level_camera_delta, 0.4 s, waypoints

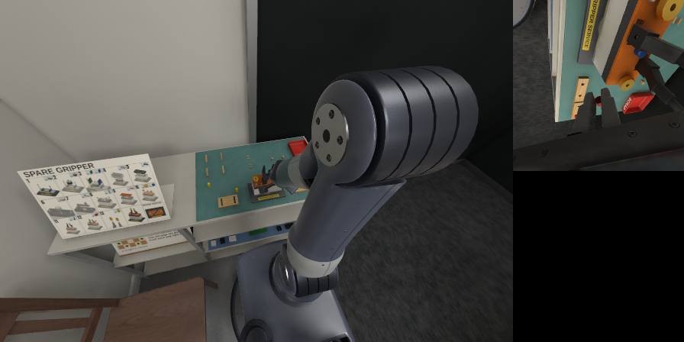R 125 585 402, 19 87 46, -69 -22 69, 11. Base. Head -13 52. Camera 732, 1 79 62, 100 -1 0

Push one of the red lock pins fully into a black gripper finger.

R464506483504436470489 B500500500
